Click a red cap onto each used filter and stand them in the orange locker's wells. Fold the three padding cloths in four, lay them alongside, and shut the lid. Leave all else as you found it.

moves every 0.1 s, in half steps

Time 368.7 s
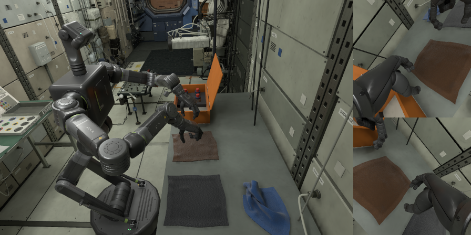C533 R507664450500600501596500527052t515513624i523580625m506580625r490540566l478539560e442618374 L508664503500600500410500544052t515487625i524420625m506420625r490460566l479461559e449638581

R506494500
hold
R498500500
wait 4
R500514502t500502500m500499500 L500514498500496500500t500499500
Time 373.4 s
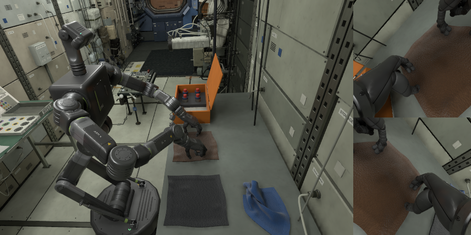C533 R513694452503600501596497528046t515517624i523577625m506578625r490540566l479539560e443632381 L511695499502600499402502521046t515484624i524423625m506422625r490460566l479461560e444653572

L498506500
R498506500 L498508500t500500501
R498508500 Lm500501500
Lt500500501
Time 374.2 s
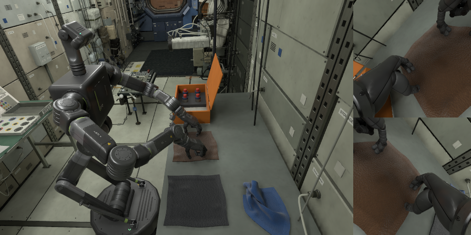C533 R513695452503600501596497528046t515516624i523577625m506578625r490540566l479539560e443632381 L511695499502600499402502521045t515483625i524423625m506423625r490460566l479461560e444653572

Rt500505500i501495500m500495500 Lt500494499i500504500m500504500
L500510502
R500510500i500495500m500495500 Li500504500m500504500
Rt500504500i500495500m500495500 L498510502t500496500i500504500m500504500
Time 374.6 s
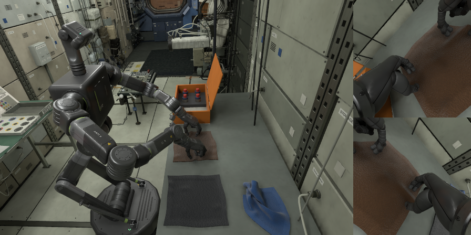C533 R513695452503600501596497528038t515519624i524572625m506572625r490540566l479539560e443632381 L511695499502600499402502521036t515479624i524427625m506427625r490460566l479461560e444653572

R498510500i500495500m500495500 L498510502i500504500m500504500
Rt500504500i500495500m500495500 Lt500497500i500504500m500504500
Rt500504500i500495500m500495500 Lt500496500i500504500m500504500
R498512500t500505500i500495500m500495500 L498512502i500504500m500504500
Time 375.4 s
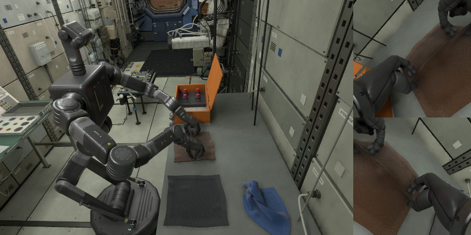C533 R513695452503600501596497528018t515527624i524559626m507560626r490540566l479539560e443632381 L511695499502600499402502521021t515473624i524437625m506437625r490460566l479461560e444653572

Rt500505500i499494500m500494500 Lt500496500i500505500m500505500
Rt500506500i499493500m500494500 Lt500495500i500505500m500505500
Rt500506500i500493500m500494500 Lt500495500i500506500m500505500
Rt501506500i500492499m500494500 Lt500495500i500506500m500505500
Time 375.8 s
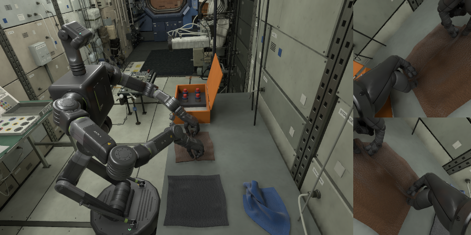C533 R513695452503600501596497528008t514531625i524553626m507554626r490540566l479539560e444632381 L511695499502600499402502521011t515469624i524443626m506442626r490460566l479461560e444653572

R498514498t501507500i500493498m500493499 Lt500495500i500506500m500505500
Rt500508500m499493499 Lt500495500i500506500m500506500
Rt500507498i499496499m499496498 Lt500494500i499507499m500506500
R498514498t501513496i498493497m499493496r500500498l500500498 L498514502t500498499i499507498m500507499
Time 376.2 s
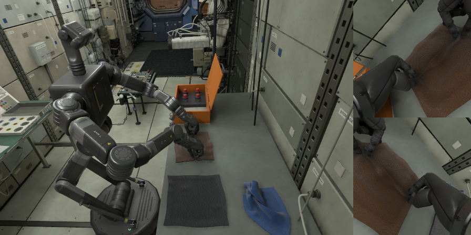C533 R513694452503600501596497528003t515532626i525550626m507552627r490540566l479539560e444632381 L511694499502600499402503521005t515467625i524449626m507446627r490460566l479461560e444653572

Rt501517495i497492497m499490496r500500497l500500497 Lt501493498i499505498m499505498
Rr500500497 Lt501487497i498506498m499507497r500500498l500500498
Rm499491496r500500497l501500497 Lt501483496i498507498m499508496r500500497l501500497
Rr500500497
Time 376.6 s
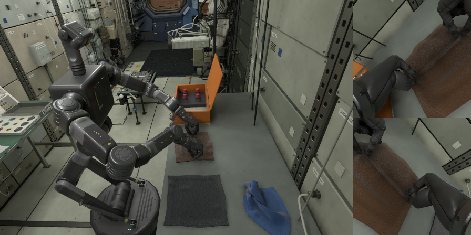C533 R513694452503600501596497528002t515533626i524549625m507550627r490540562l479539556e444632381 L511694499502600499402503521003t515467625i525450626m507447627r490460564l479461558e444653572

Rr500500497l501501498 Lr500500497l501499497
Rr500500497l500500498 Lr500500497
Rt502521493i497491496m498489494l500500498 Lt502480493i496510496m498510495l500500498
Rt503528489i495488494m497486492r500501497l500500498 Lt502473490i495513495m498513493r500500497l500500498
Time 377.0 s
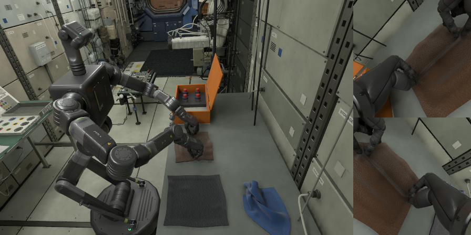C533 R513694452503600501596497528001t515533626i525548625m509550627r490540559l479539553e444632381 L511694499502600499402503521003t515466625i525450626m507447626r490460561l479460555e444653572

Rt502529489l500501498 Lt503473489l500500498
R498512500i496488495 L498512504m498514493r500499497l500499498
R498512498r500501499l500501499 Lt503473489l500499498
Ri501487495l500501499 Lr500499498
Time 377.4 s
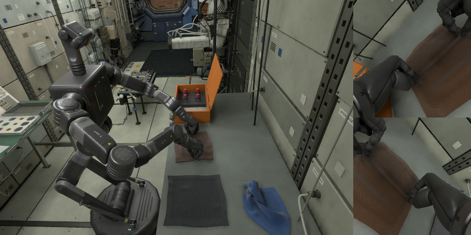C533 R513694453503600501596497528001t514533626i518548625m507550626r490541557l479540552e444632381 L511694499502600499402502521001t514466625i524452625m501449626r490459558l479459552e444653572

Rr499501499 L498514504i496512495r500499498l500499499
Rr499501499l500501499 Ll500499499
Lr499499499
R498514496r500501499 Li494510496r499498499
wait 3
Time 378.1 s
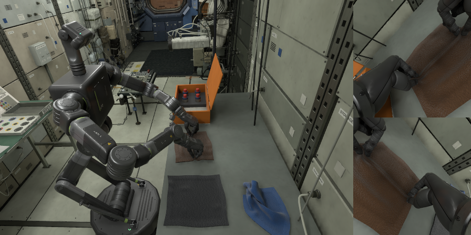C533 R513694453503600501596497528001t514533625i517549625m507550626r490543556l478542551e444632381 L511695499502600499402502521000t516466625i525452625m501450625r490457556l478458551e444653572

R498506496 L498504502
R496496496498498502500 L498496502i495511495
R496482496498498504500 L498482502502498502500
R496468498498500504500 L498470502
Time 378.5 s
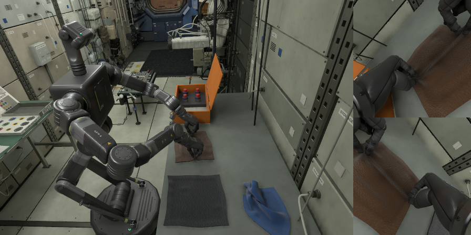C533 R512692452501600500596499529001t514533626i517549625m507549626r490543556l478542551e444631381 L511692499501600500402501520000t516465625i526451625m501450625r490457556l478458551e444652572

R492456498 L494458502502500502500
R488450500500502502500 L492452502502502502500
R484450501500504502500 L492450502t502474490
R480452501 L490452502500504502500
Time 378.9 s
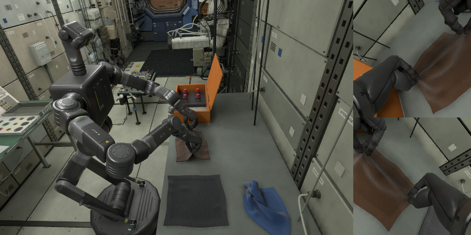C533 R510682452500600500596500527001t514533626i517549625m507549626r490543556l478542551e444627379 L509683499500600500402500521000t516465625i526451625m502450625r490457556l478458551e446649573

R480450501498504500500 L488452502500506500500
R478452499498506500500e502470490 L486454503500506500500
R476454501500506500500 L484454503500504500500
R474456501500506500500 L484454503500506500500
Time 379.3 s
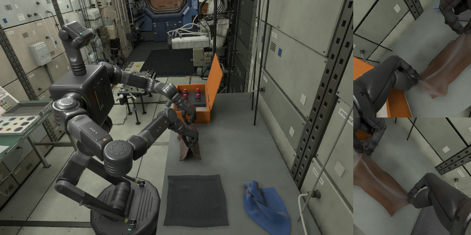C533 R506673452500600500597500523001t513533626i517549625m507549626r490543556l478542551e444622377 L507673500500600500403500524000t516464625i526450626m502450625r490457556l478458551e448646574

R472456501500504500500 L480456503e510474510
R470460501500504500500 L478456503502506500500
R470462501500506500500 L476460501500506500500
R472466501 L478466503
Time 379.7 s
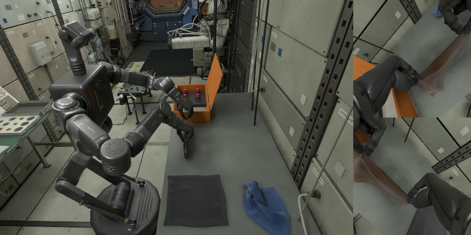C533 R500665453500600500598500520001t513533626i517549625m507549626r490543556l478542551e443619375 L503665500500600500404500528000t516464625i526450626m502450625r490457556l478458551e449642576

R478474501498504502500 L482474503500504500500
R482482501 L488480502
R490492502 L492490500
R496498500500500500500
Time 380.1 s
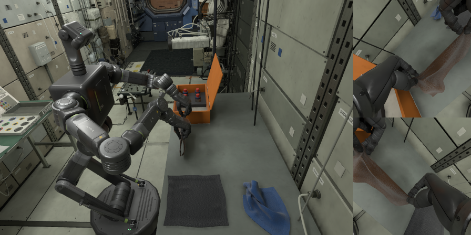C533 R498661453499600500598501518001t513533626i517549625m507549626r490543556l478542551e443617375 L501661500500600500404500530000t516464625i526450626m502450625r490457556l478458551e450640577

R498500500
hold
hold
hold
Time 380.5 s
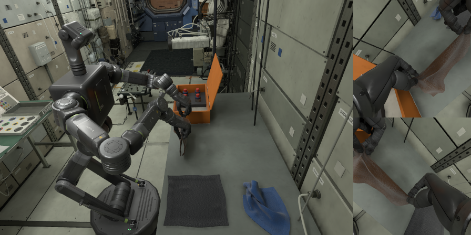C533 R498661453500600500598501518001t513533626i517549625m507549626r490543556l478542551e443617375 L501661500500600500404500530000t516464625i526450626m502450625r490457556l478458551e450640577

B498500500
B489500499
B474500497
B459501496
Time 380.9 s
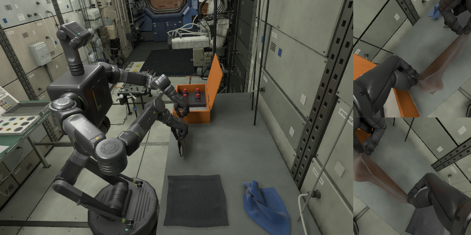C533 R492662452499600500598501518001t513533626i517549625m507549626r490543556l478542551e438617375 L495662499500600500405500530000t516464625i526450626m502450625r490457556l478458551e445640577

B449501495
B446501495
B449501495
B459501496
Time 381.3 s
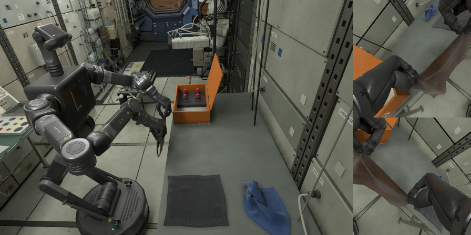C533 R466660452500600500599500516001t513533626i517549625m507549626r490543556l478542551e414617375 L470660499501600500405501531000t517464625i526450626m502450625r490457556l478458551e425640577

B474500497
L510510501 B490500499
hold
hold
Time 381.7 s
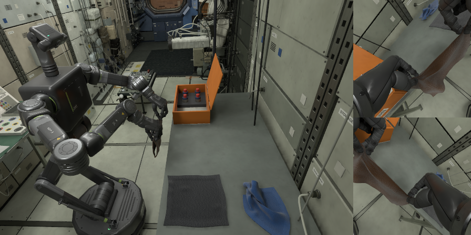C533 R464661452499600500599501516001t513533626i517549625m507549626r490543556l478542551e407617376 L468661499500600500405500532000t517464625i526450626m502450625r490457556l478458551e418640577

hold
hold
hold
hold
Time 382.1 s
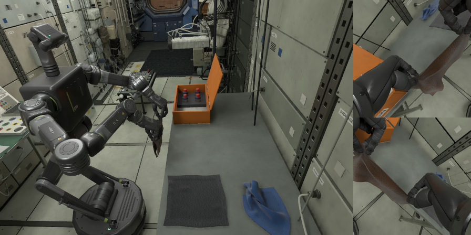C533 R463661452500600500599500516001t513533626i517549625m507549626r490543556l478542551e407617375 L467661499501600500405500532000t517464625i526450626m502450625r490457556l478458551e418640577

hold
hold
hold
hold
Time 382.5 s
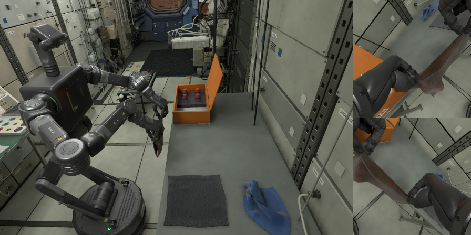C533 R463661452499600500599501516001t513533626i517549625m507549626r490543556l478542551e407617376 L467661499500600500405500532000t517464625i526450626m502450625r490457556l478458551e418640577

hold
hold
hold
hold
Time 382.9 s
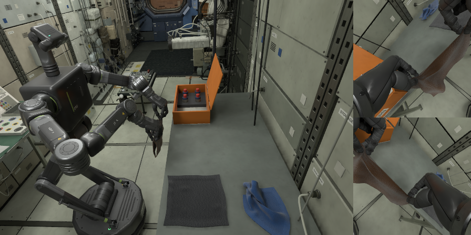C533 R463661452500600500599501516001t513533626i517549625m507549626r490543556l478542551e407617376 L467661499500600500405500532000t517464625i526450626m502450625r490457556l478458551e418640577

hold
hold
hold
hold
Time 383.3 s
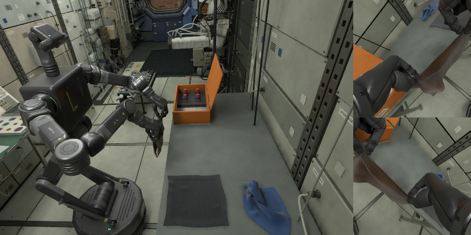C533 R463661452500600500599501516001t513533626i517549625m507549626r490543556l478542551e407617376 L467661499500600500405500532000t517464625i526450626m502450625r490457556l478458551e418640577

hold
hold
hold
hold
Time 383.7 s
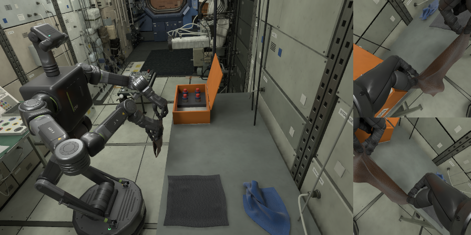C533 R463661452500600500599501516001t513533626i517549625m507549626r490543556l478542551e407617376 L467661499500600500405500532000t517464625i526450626m502450625r490457556l478458551e418640577

hold
hold
hold
hold
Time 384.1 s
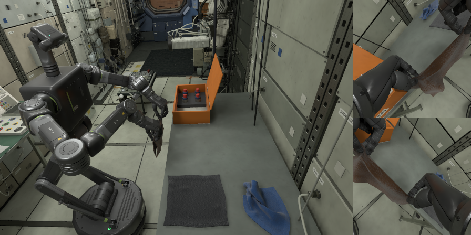C533 R463661452500600500599501516001t513533626i517549625m507549626r490543556l478542551e407617376 L467661499500600500405500532000t517464625i526450626m502450625r490457556l478458551e418640577

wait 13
R496508502 L494508502
R492514502 L490514503
R488524505500498500500 L486522505
R484528507 L484528505500498500500
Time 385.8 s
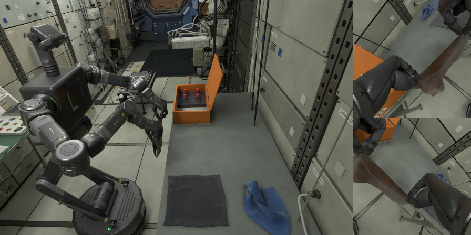C533 R462663453500600500599501517001t513533626i517549625m507549626r490543556l478542551e406618376 L466663500500600500405500532000t517464625i526450626m502450625r490457556l478458551e417642578

R485536509 L480536507
R485540509500498500500 L480540507
R489544509 L484542507
R490544507 L490544507
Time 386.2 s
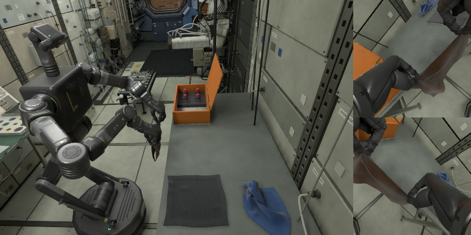C533 R460671454499600500598501518001t513533626i517549625m507549626r490543556l478542551e406622376 L463670501500600500405500531000t516464625i526450626m502450625r490457556l478458551e414645580

R496546506 L496546506
R502544504 L500546506
R510542503 L508542503
R516538503e504510508 L516538503
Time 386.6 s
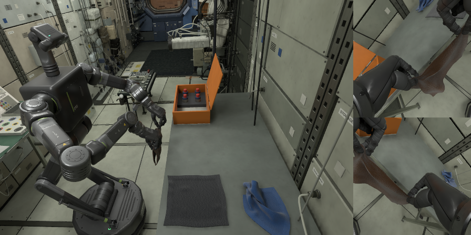C533 R460679455499600500598501518001t513533626i517549625m507549626r490543556l478542551e406627377 L463679502500600500405500531000t516464625i526450626m502450625r490457556l478458551e410648581

R528532500500500502500e509502511 L526532500500500504500
R536524500500500506500 L534526500498500506500
R540514499501500508500 L540516497499500508500
R542510497501500508500 L544510499501498508500
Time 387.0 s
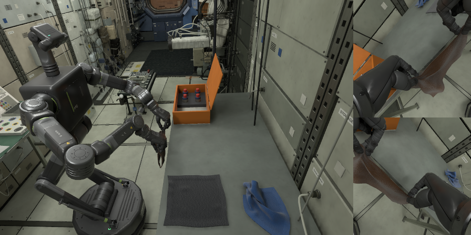C533 R467684455496600500598504518001t513533626i517548625m507549626r490543556l478542551e408627381 L470684502496600500405496531000t516464625i526450626m502450625r490457556l478458551e412649579

R542506497502500506500 L544506497500500506500
R544506495500500506500 L542506497500500506500
R542506497500500504500 L542506497500500506500
R542506497500500504500 L542504497500500506500
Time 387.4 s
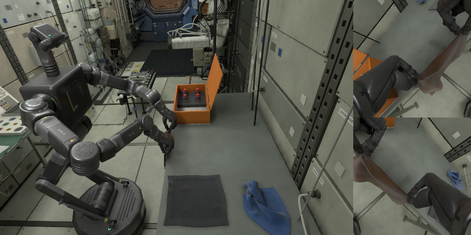C533 R476685455491600500598509518001t513533626i517548625m507549626r490543556l478542551e411627385 L478685501491600500405491530000t516464625i526450625m502450625r490457556l478458551e416647574

R542506497500500506500 L544506497500500506500
R544504497501500508500 L544504497500500506500
R544504497501500510500 L544506497501500508500
R544506497501500508500e524488533 L544504499501500508500
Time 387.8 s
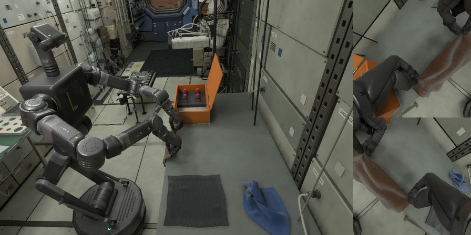C533 R484686454486599501597514518001t513533626i517548625m507549626r490543556l478542551e415627390 L487686501486599501406486531000t516464625i526451625m502450625r490457556l478458551e420645568

R544504497501500508500 L542504497501500508500e528476466
R542504497500500506500 L542504497501500508500
R542504497500500506500 L542504497500500506500
R544504497500500506500 L542506497500500506500
